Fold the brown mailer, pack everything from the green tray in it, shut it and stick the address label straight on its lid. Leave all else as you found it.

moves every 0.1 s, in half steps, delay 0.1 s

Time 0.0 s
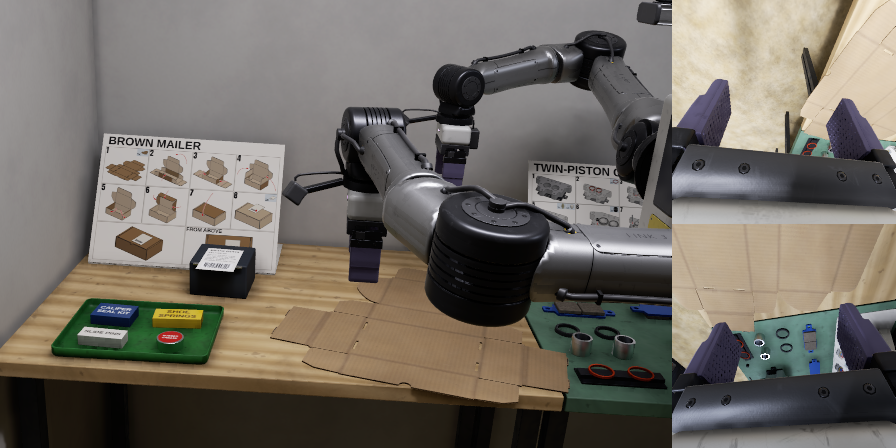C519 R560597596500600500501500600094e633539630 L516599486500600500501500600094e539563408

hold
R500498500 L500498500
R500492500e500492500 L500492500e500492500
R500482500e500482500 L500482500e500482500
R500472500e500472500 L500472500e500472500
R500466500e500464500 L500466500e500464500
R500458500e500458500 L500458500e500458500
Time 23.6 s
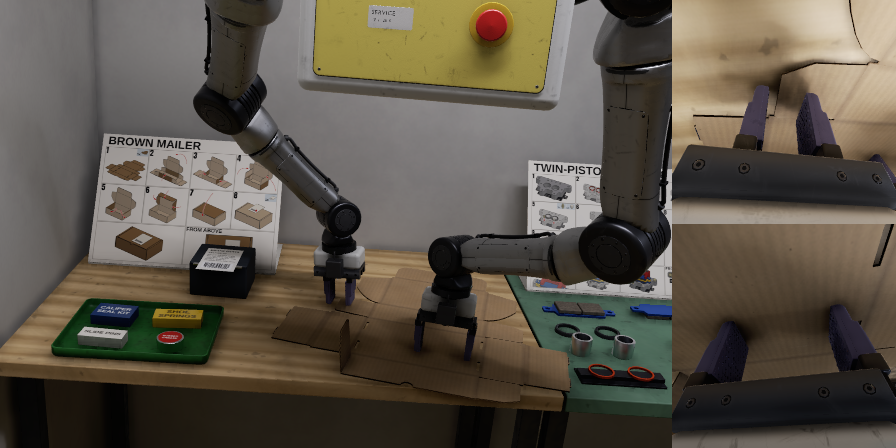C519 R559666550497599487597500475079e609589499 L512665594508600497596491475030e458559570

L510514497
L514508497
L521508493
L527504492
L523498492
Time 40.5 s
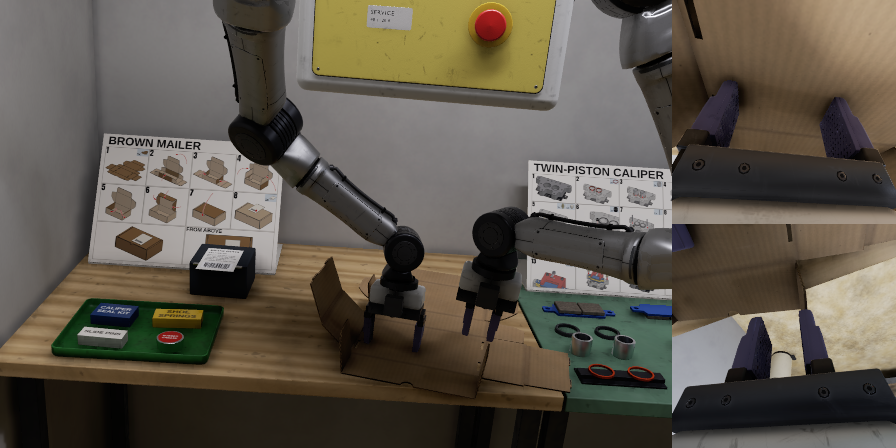C519 R568643526492600502597509475030e632582471 L536666555497599487597500475080e474569562

R513516466540500490500
R514520454548500488500
R512522464546500489500e502480433
R508540485534500491500e490494465
R507556505519500494476
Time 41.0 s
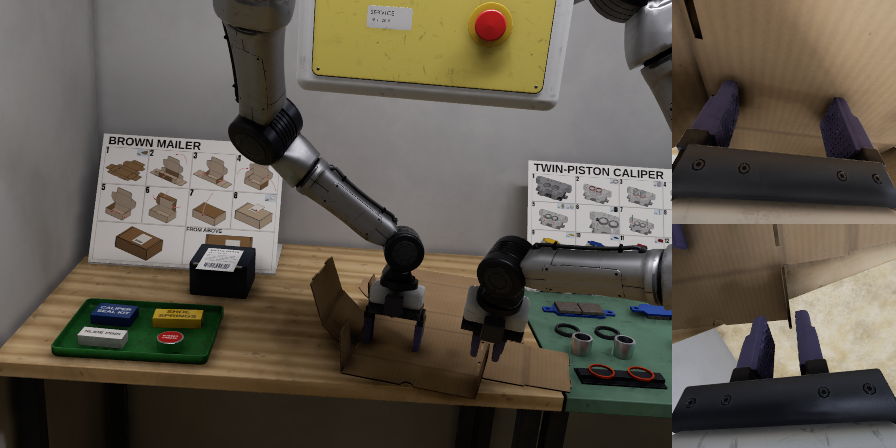C519 R571648518500594535597508478024e633578457 L536666555497599487597500475080e474569562

R504542512508500498500
hold
hold
hold
hold
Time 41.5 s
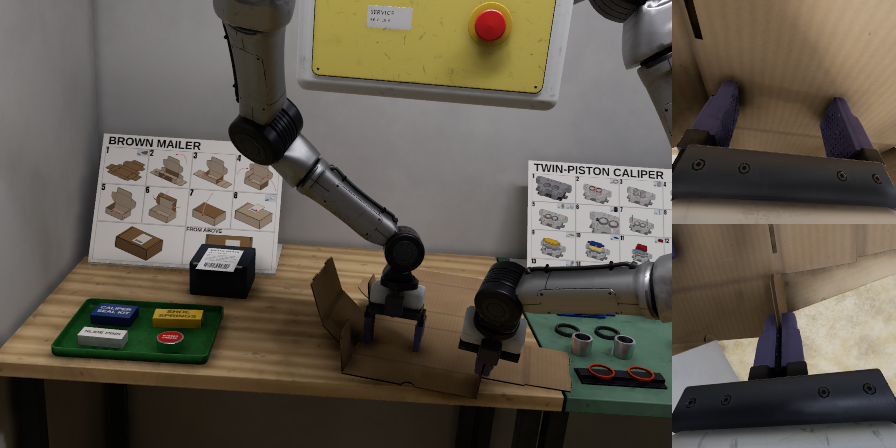C519 R571655520502591541597508477002e630579456 L536666555497599487597500475080e474569562

hold
hold
R506494506483498498505
R505488513468498499500
R503484519462498500500
R503486521462500500500
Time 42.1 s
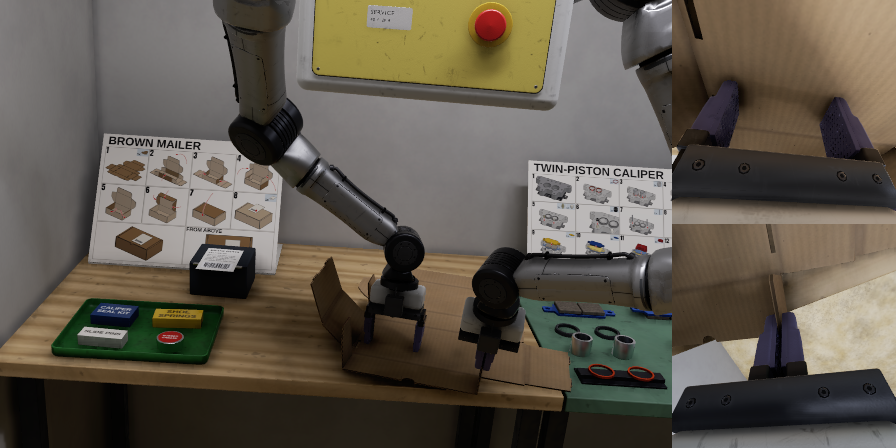C519 R571654522502596527597505476002e630580460 L536666555497599487597500475080e474569562

R506486528462500502500
R507486535463500504500
R511488546464500506500
R513492554468500508500e496508573
R515502565473502508500
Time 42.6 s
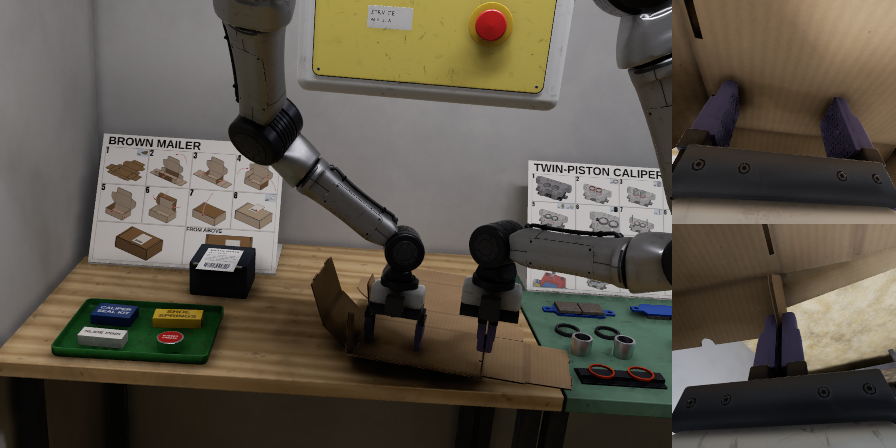C519 R573651529498599490597499476002e629583475 L536666556497599488597500476080e474569562

R515514569474504507505
R517532568476504506500
R515544560480504504500
R508548536489504501500
R504544516500502500500
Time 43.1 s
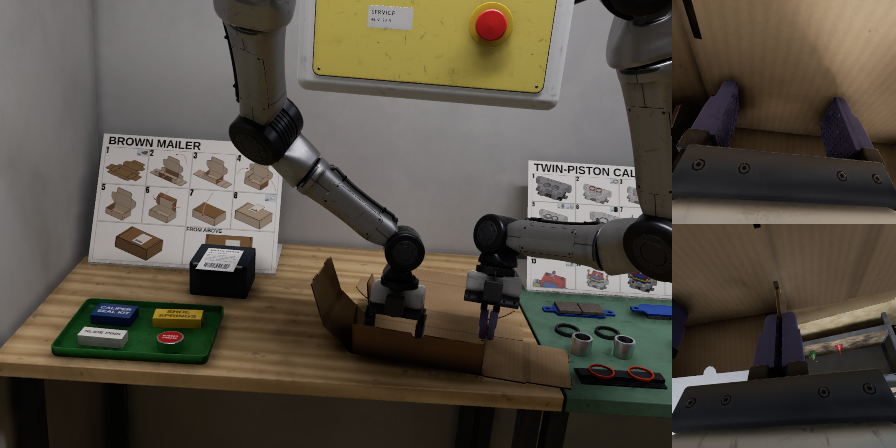C519 R577655545491593465597500476003e624585495 L536666556497599487597500476080e474569562

R500536500
R498526492504500500527
R493498479512500498500
R495458478524500494500
R493448463529500491500
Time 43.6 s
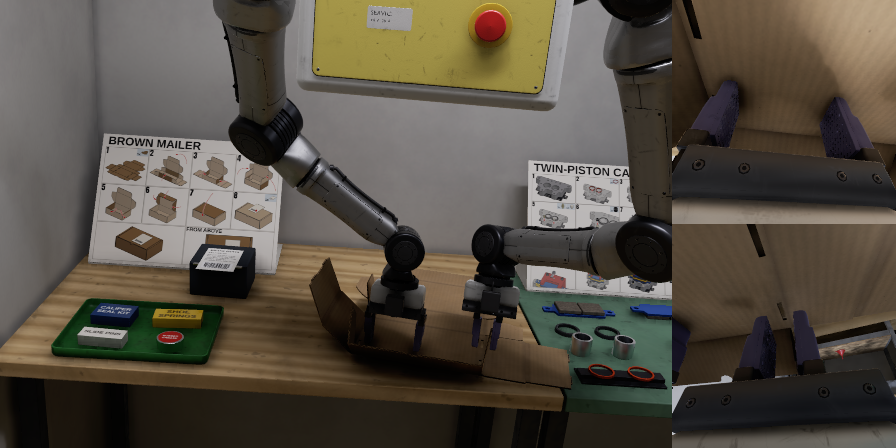C519 R576658545492596472597500475025e622586496 L536666556497599487597500476080e474570562

R489454451530500493500
R489440454532500492500
R493428470530500493500
R496450484519500497500
R499482494
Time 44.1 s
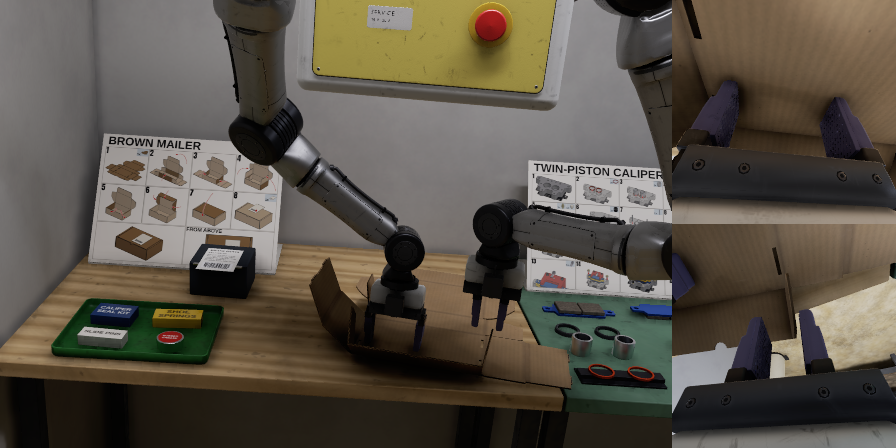C519 R574642536499600499597500475030e631583480 L536666556497599487597500476080e474569562

hold
hold
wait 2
R499502498
hold
hold
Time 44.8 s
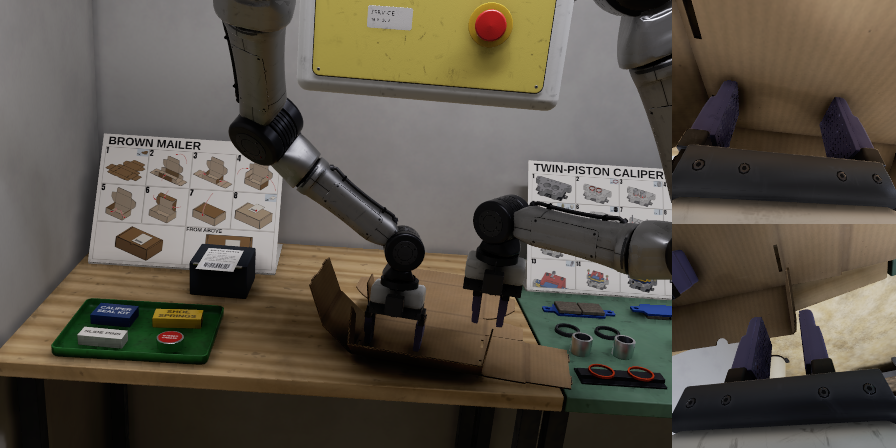C519 R574642535500600500597500475030e631582478 L536666556497599487597500476080e474569562

hold
R516502534
R532506571
R540514590e507496560 L486518496
R538526579501498502500 L477518499
R538538575503498505500 L469518501
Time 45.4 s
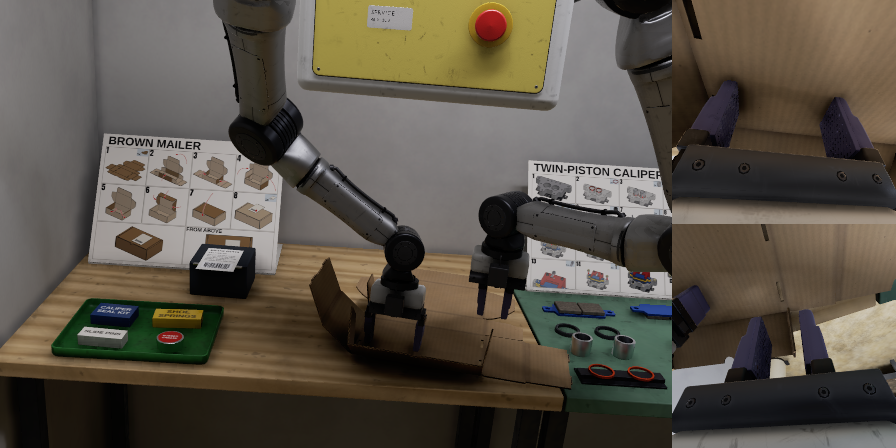C519 R579643547500600499597500475030e632582487 L536666556497599487597500476080e474569562

R535546570501498506500 L460518501
R535550570501498506500 L456518503
R537552569502498508500 L460518501e482498501
R538554566504498507500 L474518498
R535548561503498505500 L488518495
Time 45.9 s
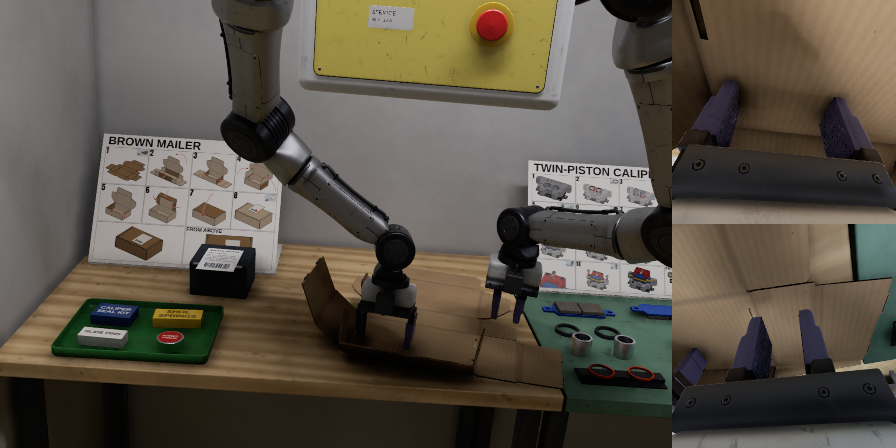C519 R590655567494600500597506477030e630582499 L532666557497599488597500474079e470568563

R520530537
hold
hold
hold
hold
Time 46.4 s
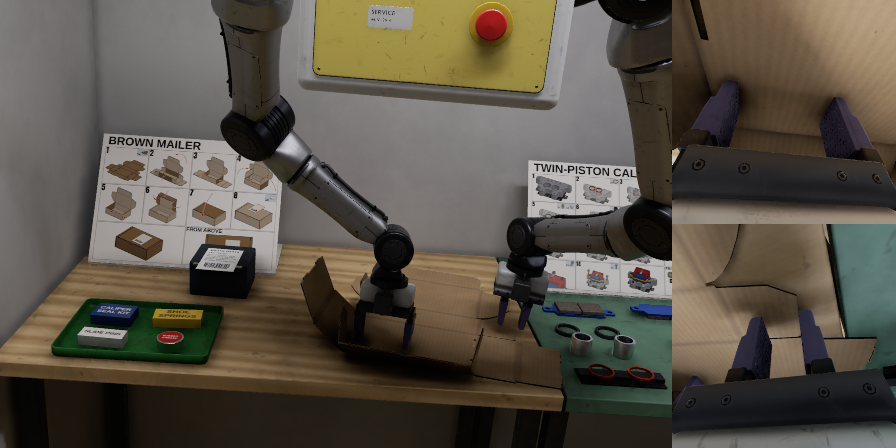C519 R596662576492600501597509478030e628581506 L532666557497599488597500474079e470568564

hold
R496502497
hold
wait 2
R504516491500502500500
R510530485500504500500
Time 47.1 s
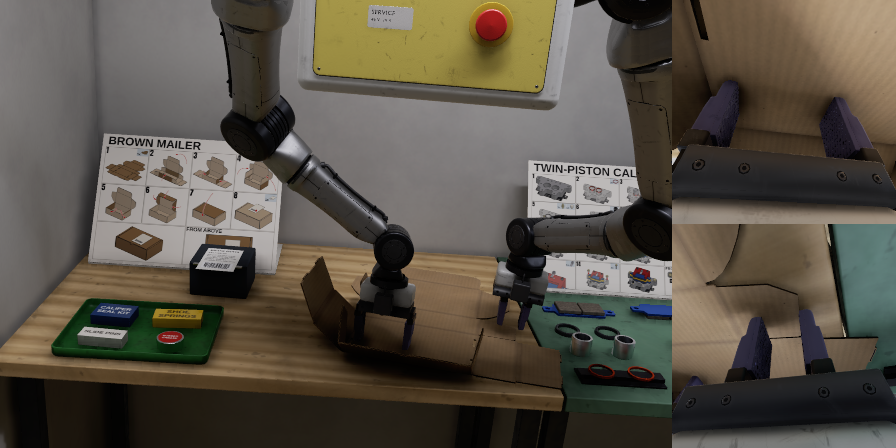C519 R595662575492600502597508478030e628581506 L532666557497599488597500474079e470568564

R507532487
R498524496
R488512499
R481508503
R475508504
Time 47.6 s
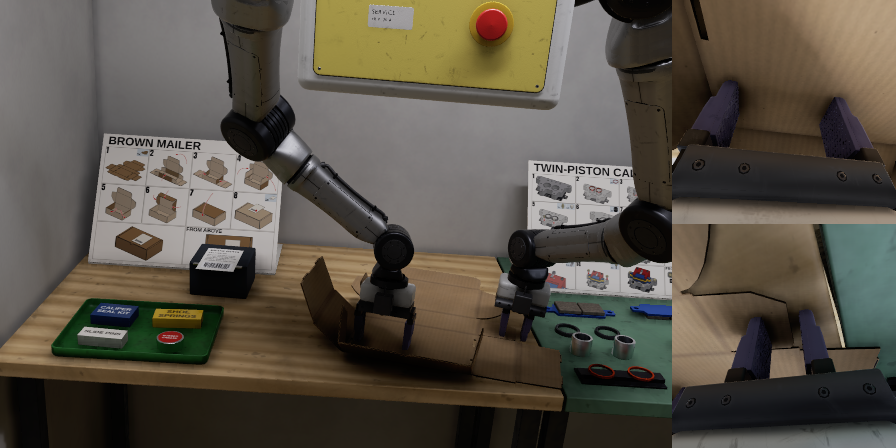C519 R597667574493600502597507476030e626582506 L532666557497599488597500474079e470568564

R471506505500500504500
R476498502
R484488500
R479468500
R475450500 L493518495
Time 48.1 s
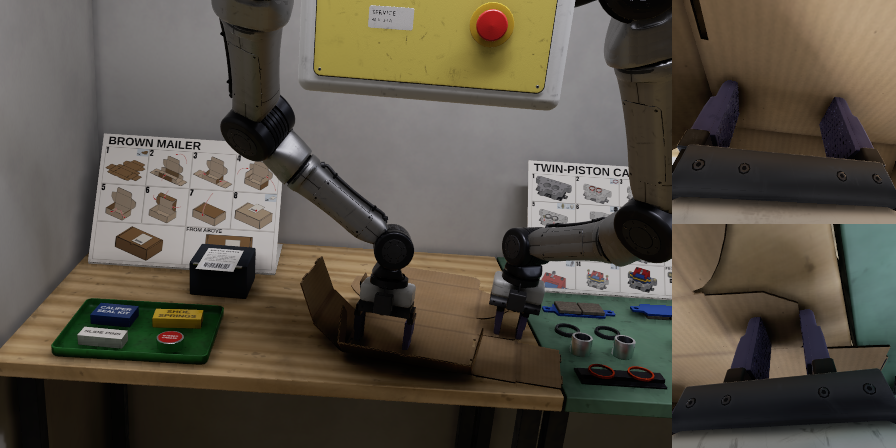C519 R594666575493600502597507476031e625583507 L532666557497599488597500475080e470568564

R459442504
R443442508
R424452514501500506500
R411470516502500512500e470506521
R407498517504498520500
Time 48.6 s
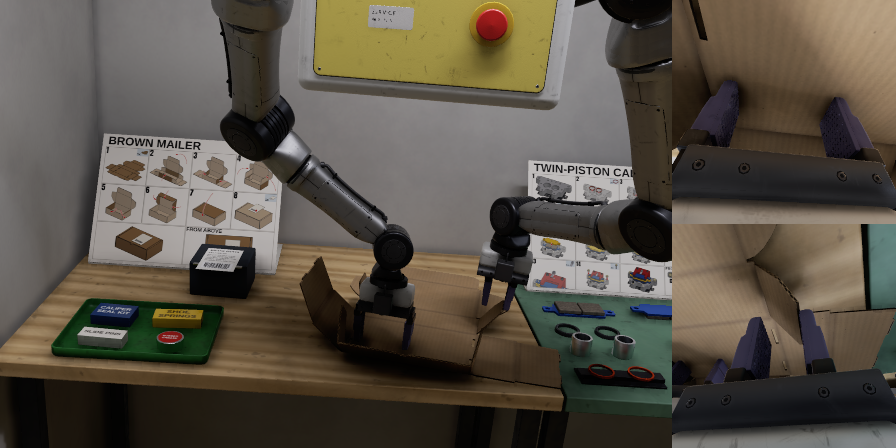C519 R585651577492600502597508476031e625582507 L531666557497599488597500475080e470568564

R411524516505498527500
R432546512505500527500
R453558505504502525500
R466546505504500520500
R481536503504500512500
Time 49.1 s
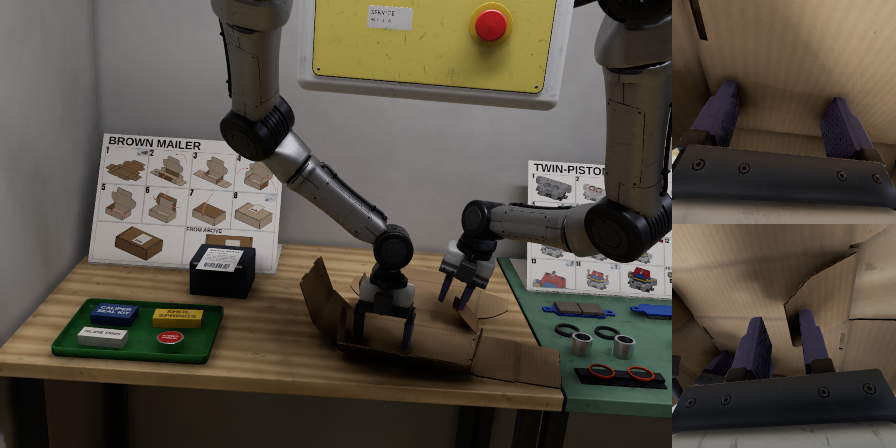C519 R565657582472596506593528477030e614585510 L531666557497599488597500475080e470568564

R494520501503500505500
R497508499
R499504498
R499504498
R499504498
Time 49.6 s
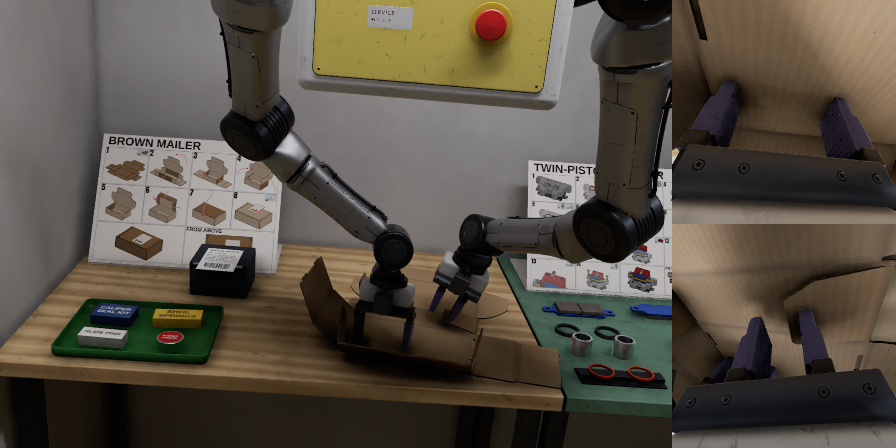C519 R562662582467594508591534477030e611585511 L531666557497599488597500475080e470568564

R503498496499500498500
R515470494496500488500
R531442490494500476500
R543436488493500474500
R548448488495500478500
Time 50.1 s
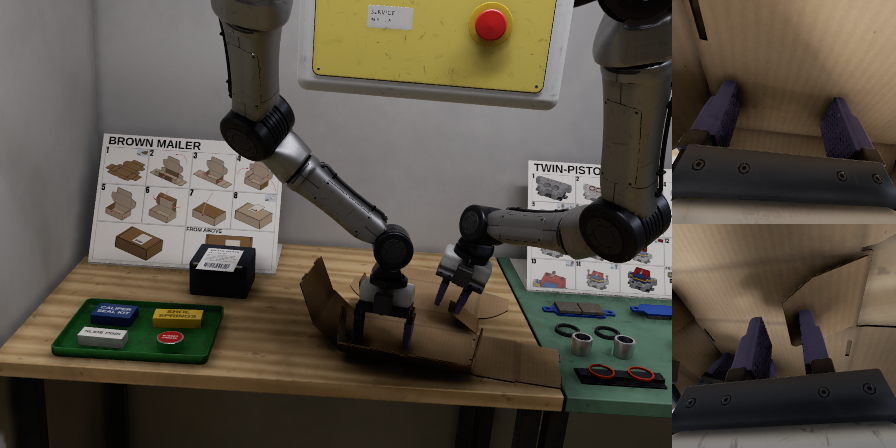C519 R566655581475597506594525477030e614585510 L531666557497599488597500475080e470568564

R551454486495500482500
R550458487495500482500
R531474490
hold
R501502497
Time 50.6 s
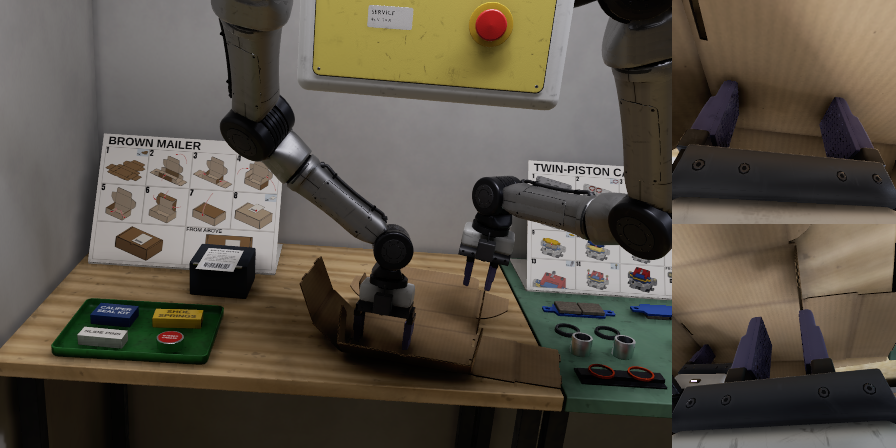C519 R577643579491600502597509476030e623582509 L531666557497599488597500475080e470568564

hold
hold
hold
R533506468500500500530
R568512436
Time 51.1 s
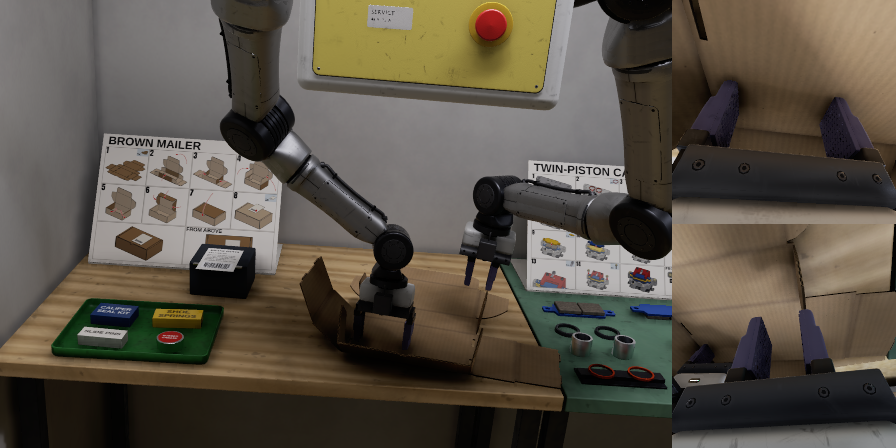C519 R578644579491600502597509476030e624582509 L531666557497599488597500475080e470568564

R582524417499500498500
R571534421
R562546421499500498500e548482438
R559554420
R556558419499500498500
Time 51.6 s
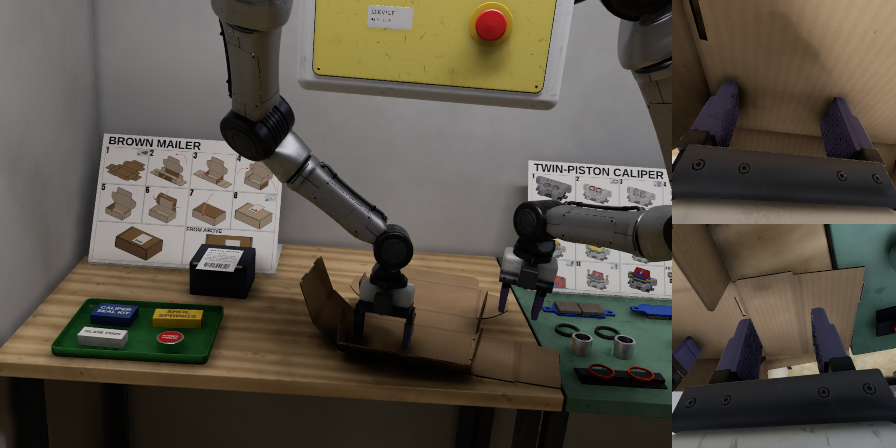C519 R596651560492600502597508476054e638579491 L531666557497599488597500475080e470568564

R552558424498500496500
R535550447
R513540474
R502532492
R498526496
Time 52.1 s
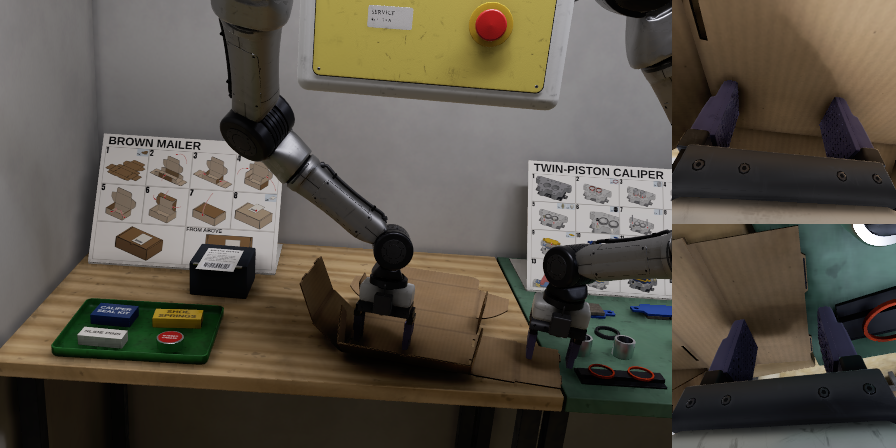C519 R606664544494600501597506476060e642577481 L531666557497599488597500475080e470568564

R489514501
R483506502
R477506503
R471504505
R475496504
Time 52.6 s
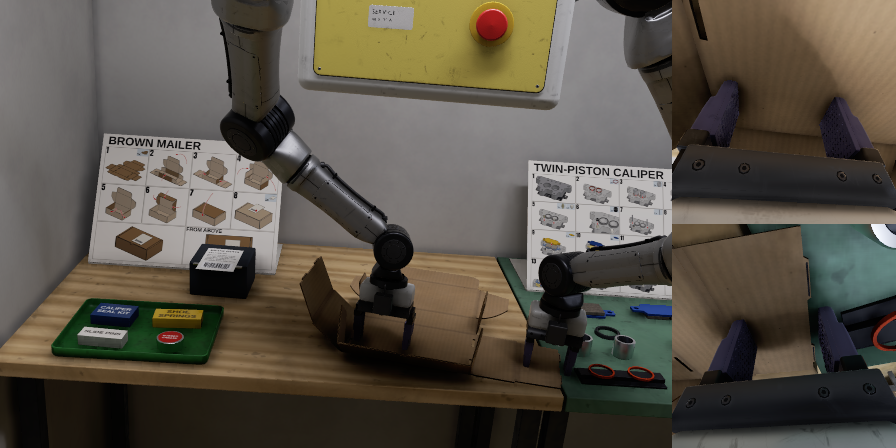C519 R605667544496600501597504475061e639578482 L531666557497599488597500475080e470568564

R482484501
R483464502
R475452504
R463444507
R461446508503500505500
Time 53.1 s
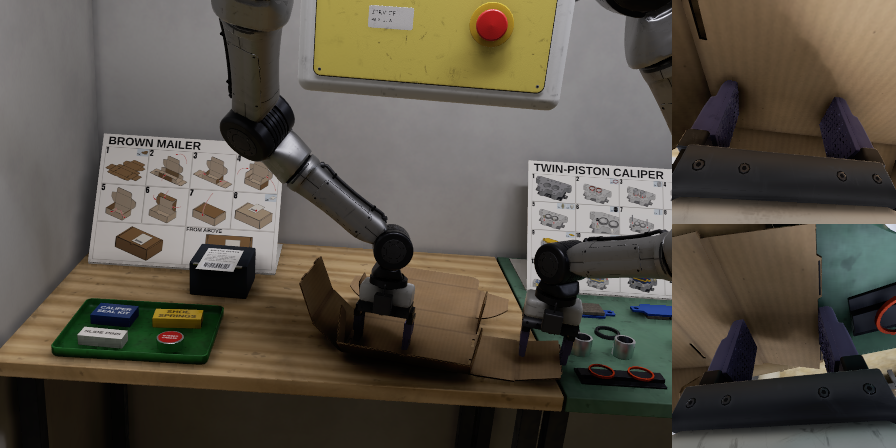C519 R603661545496600500597504476061e641578482 L531666557497599488597500475080e470568564

R501474497504500512500
R549510485504500520500
R549544485505500522500
R513562495505500518500
R479548503502500512500
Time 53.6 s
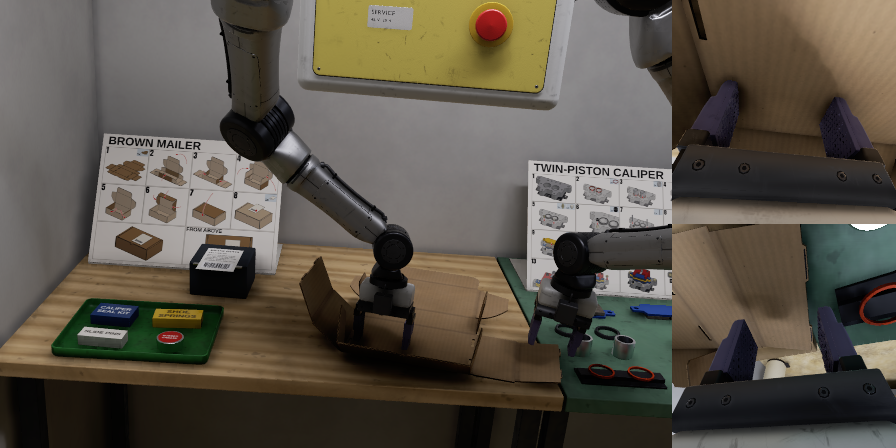C519 R607658544485599503596516476060e646574478 L531666557497599488597500475080e470568564

R473518505500500504494
R480484504
R483458502500500500485
R475442504
R465434507501500502478e516490500
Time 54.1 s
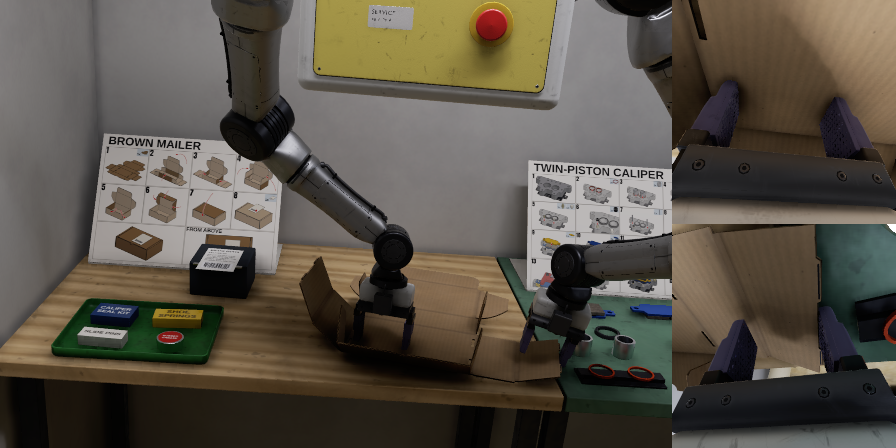C519 R603660545480598504595520476060e644575479 L531666557497599488597500475080e470568564

R449432512
R443434513501500502490
R431442515
R421450518
R411462521500500504500
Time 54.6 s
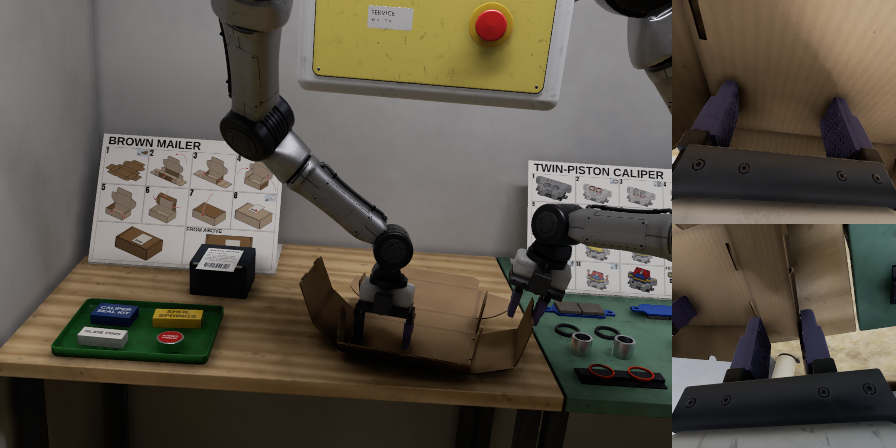C519 R590644548480598505595521476032e644576481 L531666557497599488597500475080e470568564

R408474520502500508500
R407490521505500513500
R410504519504500516500
R416516518503500519500
R429522516503500519500
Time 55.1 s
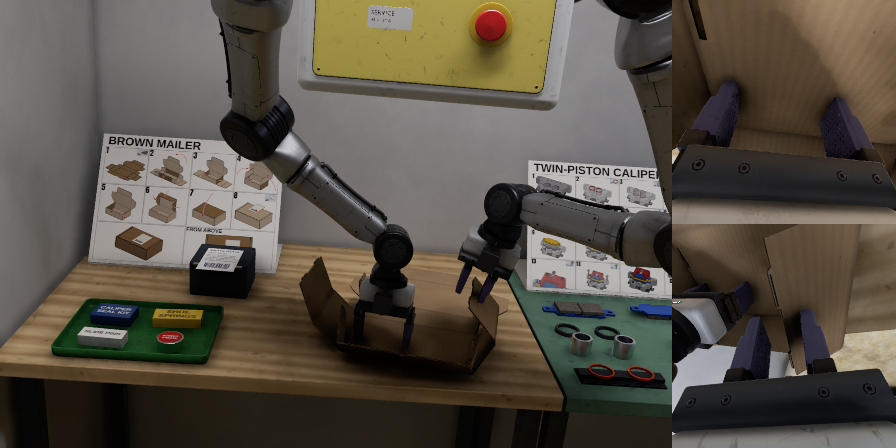C519 R567638554472596507593529477031e630583487 L531666557497599488597500475080e470568564

R456520508
R481510503
R493504499
R499498498500500500512
R513468495498500492500
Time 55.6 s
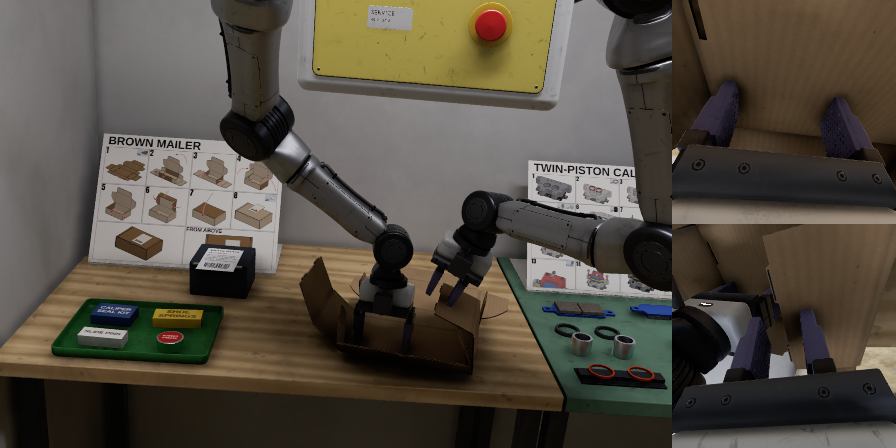C519 R556641557464593508590537477031e622586489 L531666557497599488597500475080e470568564

R527442492496500484500
R521454493498500488500
hold
R501500497499500498500
hold
